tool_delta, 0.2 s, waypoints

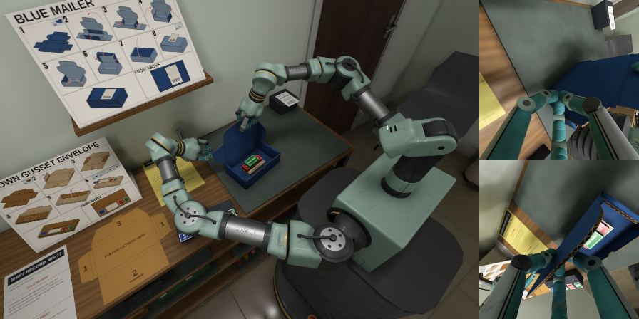R -29 640 701, -38 93 0, 66 27 -70, 5, tips 0 -12 148, 7 6 148, -9 6 147. L -176 713 637, 54 69 47, 46 -72 52, 0, tips 0 6 147, 7 -4 147, -7 -5 147. Base. Camera 862, -5 77 64, 100 6 0

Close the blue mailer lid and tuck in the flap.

R500499501500500500498t500521488i478486482m523487484 L489500502500500500500t500495497i495504497m505504497 B500500500
